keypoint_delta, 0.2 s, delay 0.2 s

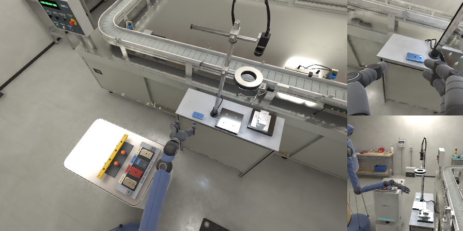R 7 1060 551, 33 44 83, 94 -13 -31, 85, tips 0 -55 176, 15 53 178, -15 53 178. Base. Camera 1111, -6 86 50, 100 7 0

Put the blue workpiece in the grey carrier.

R567520567495502502504501499t500500500i500500500m500501500
